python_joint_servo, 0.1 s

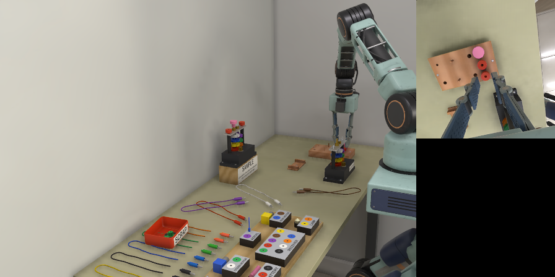R joints 43 50 -23 83 23 51 18, 341 -488 743, 1 0 -100, -100 1 -1, 30. Torso joints 236. Base. Camera -141 1310 1358, 49 -82 -31, -86 -50 -5
arm.servo_j([0.747, 0.877, -0.403, 1.447, 0.404, 0.897, 0.308])
arm.gripper.move(0.030)
torso.move(0.236)
base.move(0.000, 0.000, 0.000)

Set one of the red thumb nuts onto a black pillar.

arm.servo_j([0.750, 0.888, -0.400, 1.447, 0.408, 0.886, 0.306])
